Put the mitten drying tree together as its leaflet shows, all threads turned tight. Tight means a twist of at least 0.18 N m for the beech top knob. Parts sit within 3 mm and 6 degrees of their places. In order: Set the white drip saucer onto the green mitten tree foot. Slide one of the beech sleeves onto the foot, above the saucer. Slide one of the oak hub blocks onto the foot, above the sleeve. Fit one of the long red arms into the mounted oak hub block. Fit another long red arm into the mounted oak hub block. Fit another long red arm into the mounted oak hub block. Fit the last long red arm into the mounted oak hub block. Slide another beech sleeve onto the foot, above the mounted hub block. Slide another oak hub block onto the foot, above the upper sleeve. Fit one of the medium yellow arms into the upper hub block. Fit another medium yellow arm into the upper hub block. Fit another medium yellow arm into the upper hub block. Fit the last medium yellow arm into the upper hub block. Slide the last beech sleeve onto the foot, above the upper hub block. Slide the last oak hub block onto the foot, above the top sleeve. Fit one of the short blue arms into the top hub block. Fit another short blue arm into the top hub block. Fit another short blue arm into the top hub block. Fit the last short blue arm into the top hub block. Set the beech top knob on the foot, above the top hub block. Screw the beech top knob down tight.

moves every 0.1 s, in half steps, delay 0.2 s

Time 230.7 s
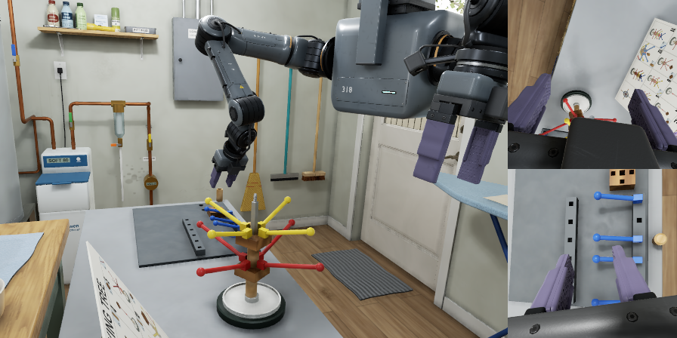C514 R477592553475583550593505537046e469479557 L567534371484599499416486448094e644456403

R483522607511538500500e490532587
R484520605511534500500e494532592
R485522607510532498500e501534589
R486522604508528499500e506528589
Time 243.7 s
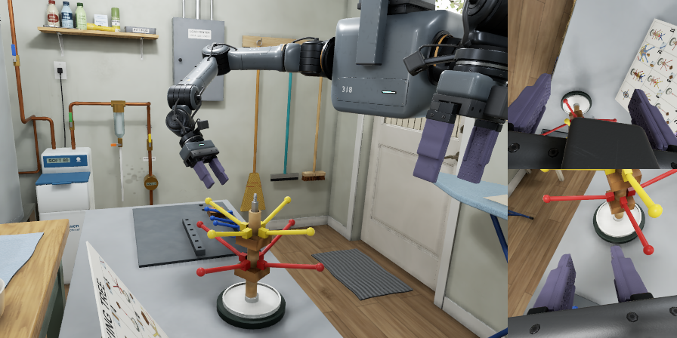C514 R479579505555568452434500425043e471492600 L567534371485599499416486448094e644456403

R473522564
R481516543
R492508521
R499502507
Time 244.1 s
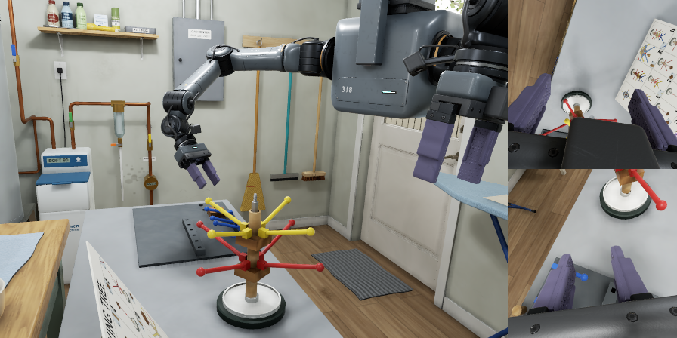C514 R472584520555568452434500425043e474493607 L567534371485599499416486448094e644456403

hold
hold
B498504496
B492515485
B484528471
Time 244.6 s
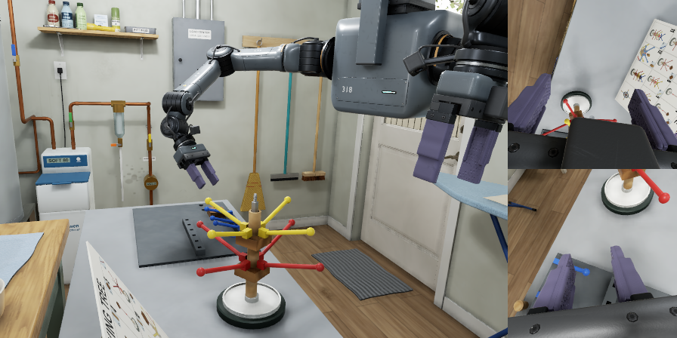C514 R473584521555568452434500425043e475493607 L566534371485599499416486448094e644456403

B479537462
B478538462
B483531470
B490517483
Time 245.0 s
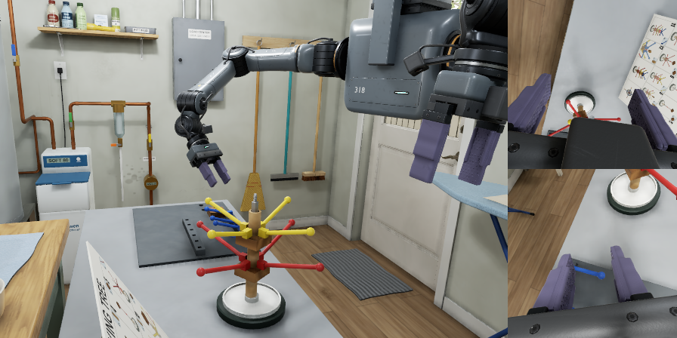C514 R486584527551568447428500431043e498493614 L566534369485599500411487456094e646456393

R496498500
hold
hold
hold
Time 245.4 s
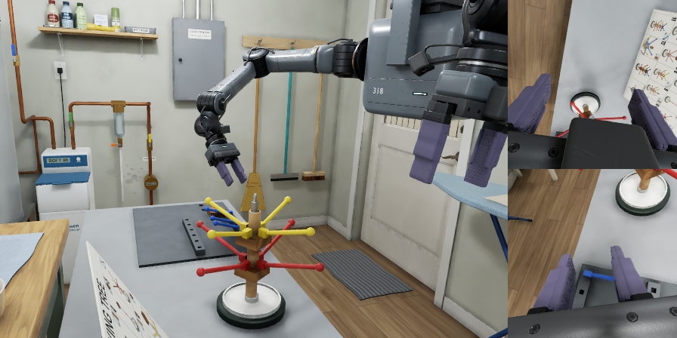C514 R492584530548568445425500434043e505493615 L566534368485599501410487460094e646456390

hold
R494506518499504498531
R489512535498508496500
R484520555498510494500
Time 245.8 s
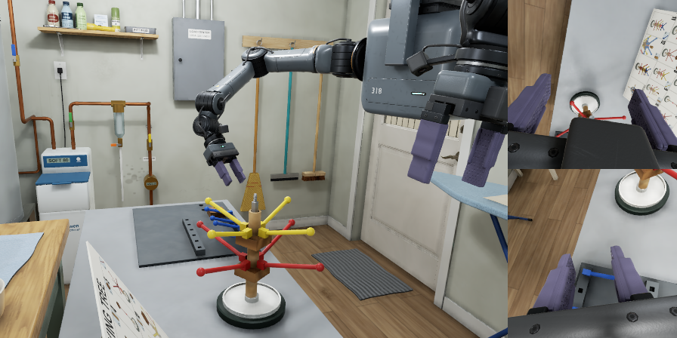C514 R492584530548568445425500434043e505493616 L565534368485599501410486459094e646456390

R480526570498512494500
R476530582498516494500
R472532588498518494500
R471532591496516495500
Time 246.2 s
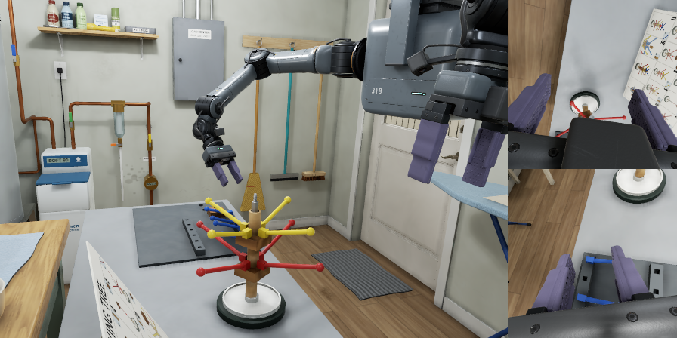C514 R487590545545565439418503443066e510495622 L565534368485599501410486459094e646456390

R471532591497516497500
R473534590499516498500
R473534590502514499500
R471534591501512502500
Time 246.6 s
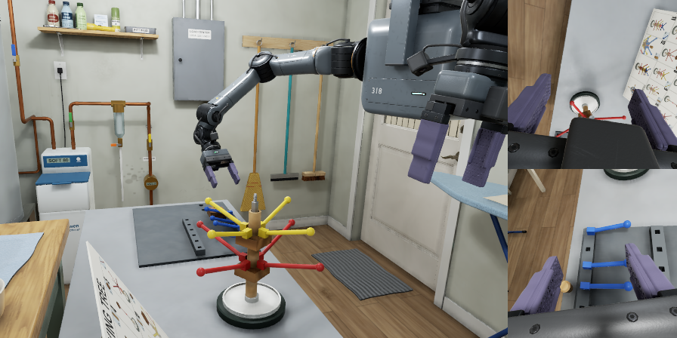C514 R482596563539562432412504452074e513498626 L565534368485599501410486459094e646456390

R471534591502512504500
R472534592503512503500
R472534592504510505500
R471534591504508505500
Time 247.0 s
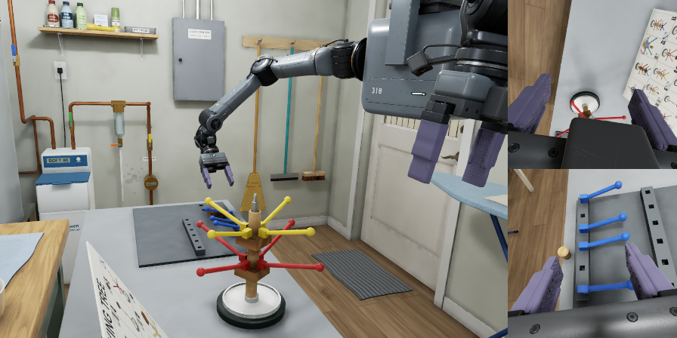C514 R475603583532563430408503461074e514501627 L565534368485599501410486459094e646456390

R472538586504508505500
R477548569505506507500
R487558545504504505500
R495556519
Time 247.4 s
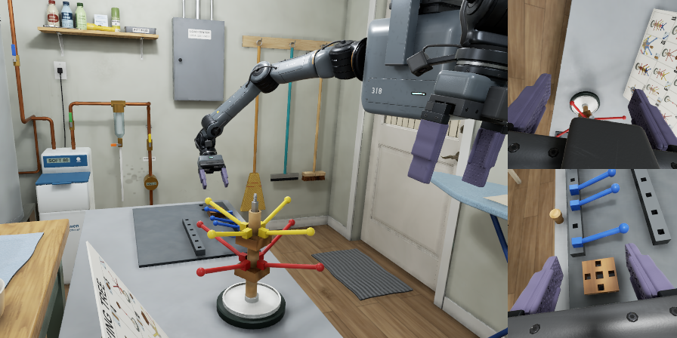C514 R469611603526567430406501466074e514511623 L565534368485599501410486459094e646456390

R501544502503502501500
R500524496
hold
R500502500
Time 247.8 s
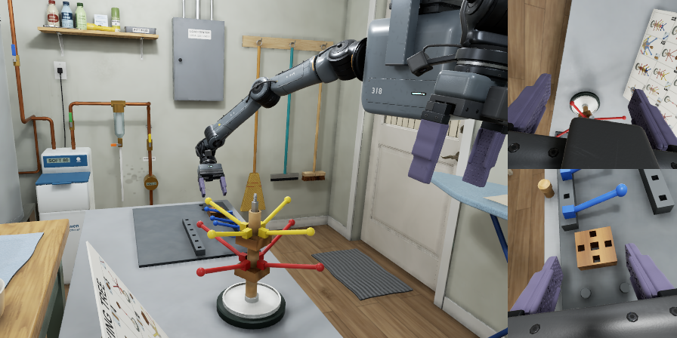C514 R468622607524568431405500468074e515521618 L565534368485599501410486459094e646456390

hold
R501504497
R504514485
R508526473
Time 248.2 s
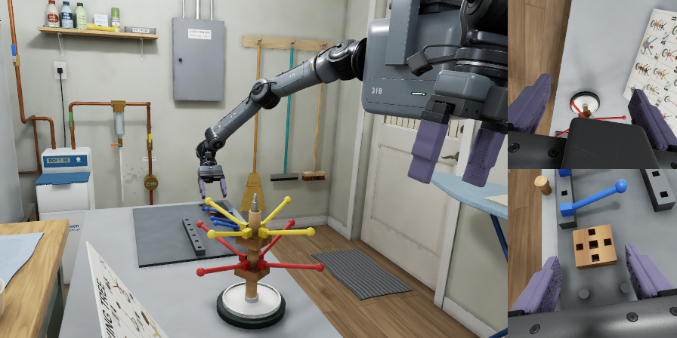C514 R468623606523568431405500468074e515522618 L565534368485599501410486459094e646456390

R512534462
R513538460
R512534467
R508526473
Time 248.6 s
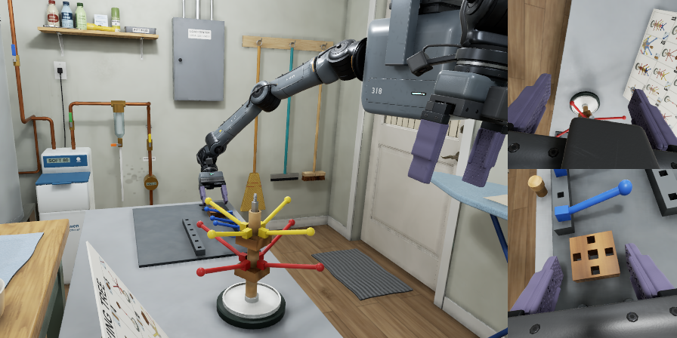C514 R471629599524568431405500468074e515525616 L565534368485599501410486459094e646456390

R503514488
hold
hold
R500498500500500500460
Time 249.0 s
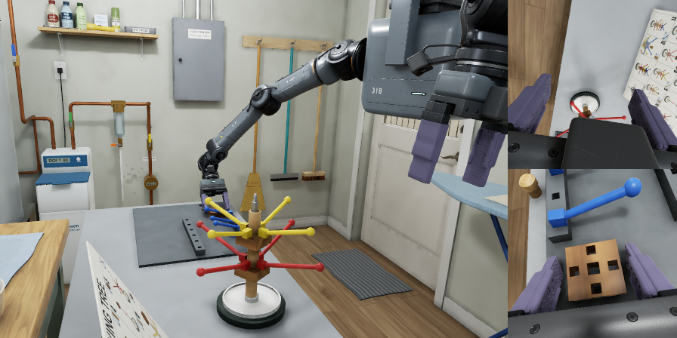C514 R472633596524568431405500468074e515527615 L565534368485599501410486459094e646456390

R500500500500500500460
R500500500500500500460
hold
hold
R500500500500500500460
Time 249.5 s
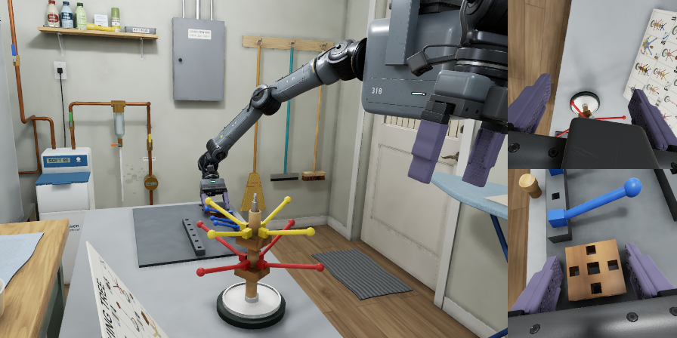C514 R472633595524568431405500468067e515527615 L565534368485599501410486459094e646456390

R500500500500500500490
R500500500500500500490
R500500500500500500490
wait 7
R498480501
R499460498
R499438494500498500500
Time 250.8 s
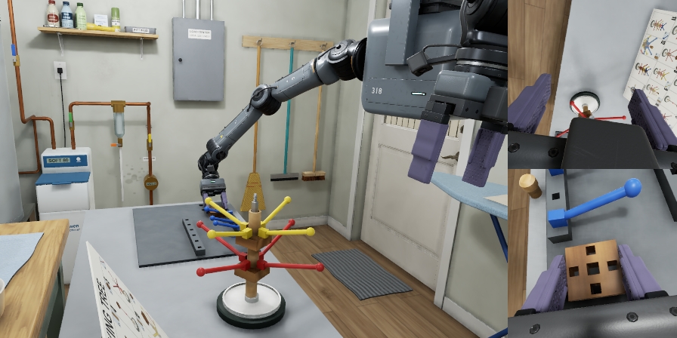C514 R472632595524568431405500468059e515525616 L565534368485599501410486459094e646456390

R507426480500496500500
R515426454500492500500
R525434431499488498500
R528444414499486498500
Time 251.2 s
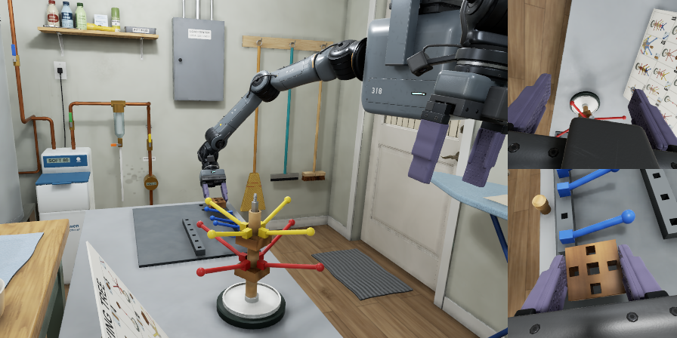C514 R473618592524569432406500466059e514508625 L565534368485599501410486459094e646456390

R529450409499486498500
R530452407499486498500
R530454407500486500500
R530454407498486501500
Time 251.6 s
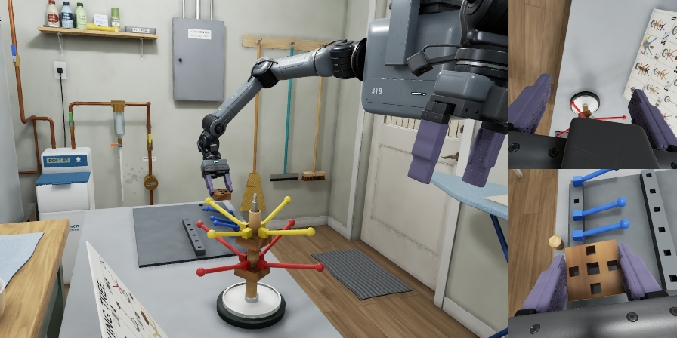C514 R479606573531568434410500457059e514500627 L565534368485599501410486459094e646456390

R528454408497486499500
R528452408499486498500
R528452408500486500500
R528454408500486500500e477486471
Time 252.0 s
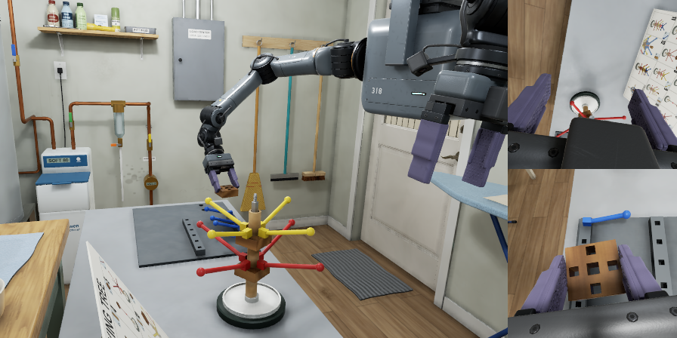C514 R485596553538568437415500448059e512497625 L565534368485599501410486459094e646456390

R529454409500488500500
R528452408500488500500
R529454409499486498500
R528454408499486498500
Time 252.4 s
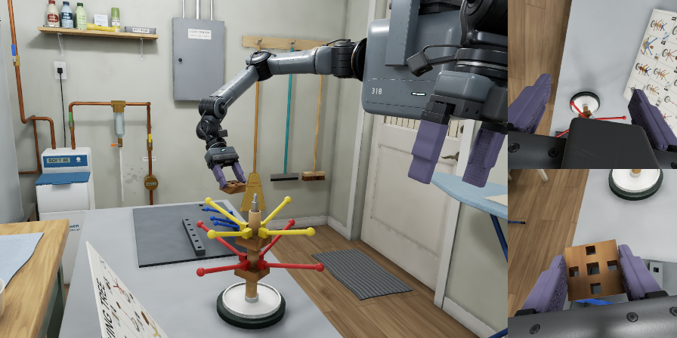C514 R492586532544568442420500440059e507495618 L565534368485599501410486459094e646456390

R528454408500486500500
R527454410500486500500
R529452409500488500500
R528452408498488501500
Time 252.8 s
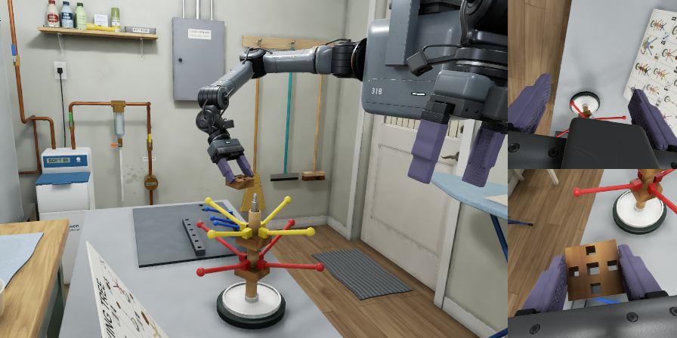C514 R498576512551568447427500431059e500493606 L565534368485599501410487459094e646456390

R529454409498486501500e473480427
R525458415499488498500
R522462425500490500500
R519472442500492500500
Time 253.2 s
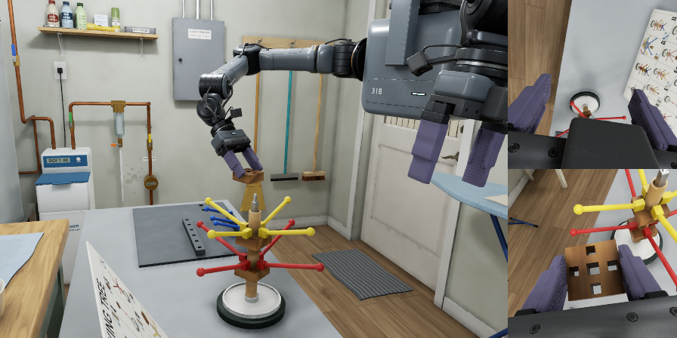C514 R504565492556568452435500424059e495489590 L565534368485599501410486459094e646456390

R513478460500494500500
R507488480
hold
hold
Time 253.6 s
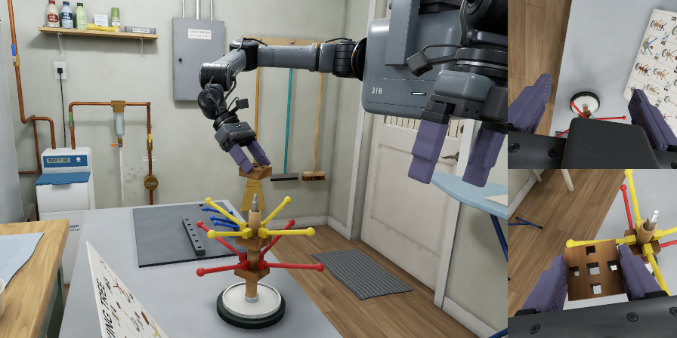C514 R508560480558568456439500421059e494488581 L565534368485599501410487459094e646456390

hold
hold
R498500481
R499500461500498500500
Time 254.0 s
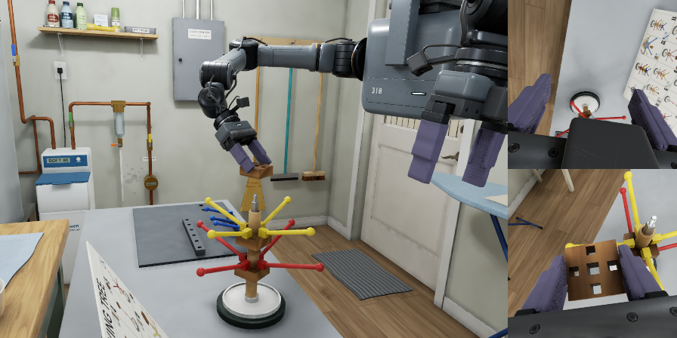C514 R508560480558568455439500421059e494488581 L565534368485599501410486459094e646456390

R500500439
R498502425
R501502415
R500502413500498500500
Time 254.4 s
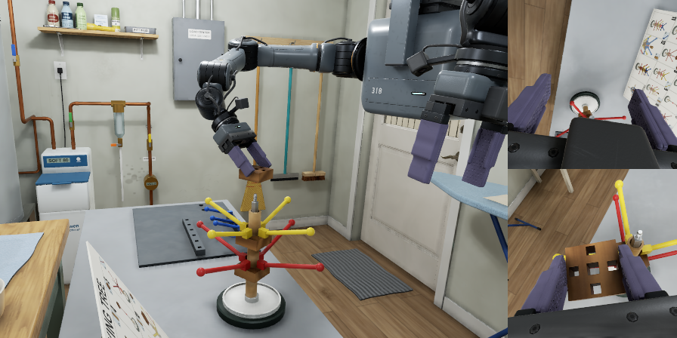C514 R508560468559568456440500420059e493489569 L565534368485599501410487459094e646456390

R498508425
R500514444
R500522470
R500526489
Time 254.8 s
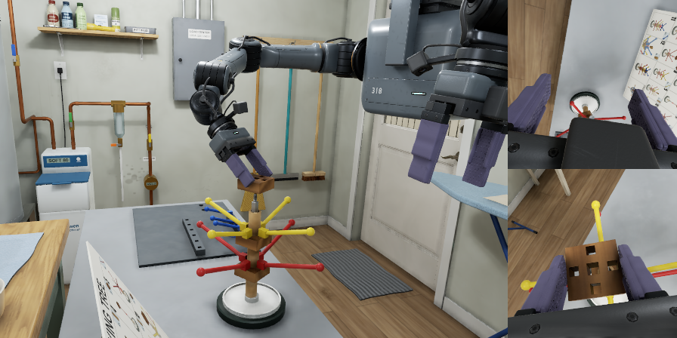C514 R508562452560568457441501419059e496490551 L565534368485599501410486459094e646456390

R500526500
R501522502
R498518501
R498516501
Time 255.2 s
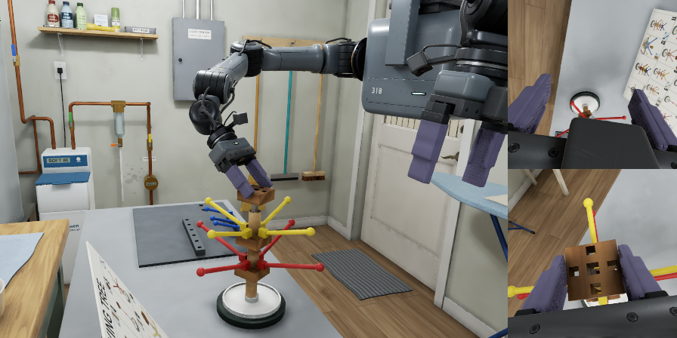C514 R508567450559568457441500419059e496493549 L565534368485599501410486459094e646456390

hold
hold
R501506502
R501498502
R501496502503496501500
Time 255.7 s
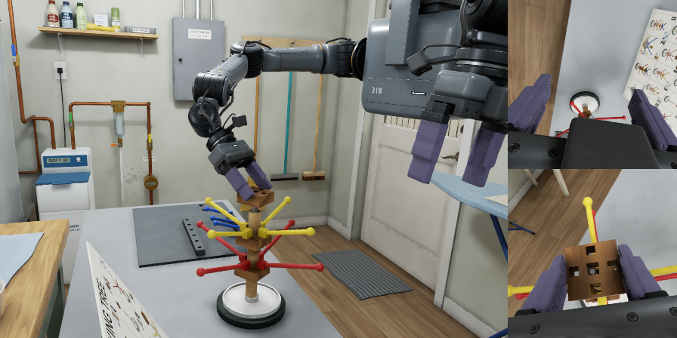C514 R508567450560568457441500419059e496493549 L565534368485599501410486459094e646456390

R500496500501492502500
R499496498500490500500
R501500502500492500500
R500504500500496500500
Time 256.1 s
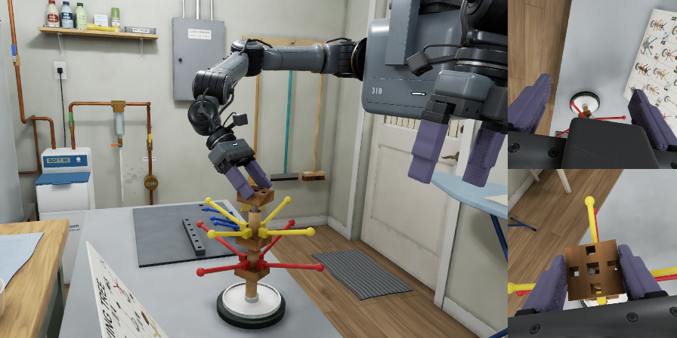C514 R508567450561568460445501417059e497491546 L565534368485599501410486459094e646456390

R501506502
R500508500
R500510500
R500512500
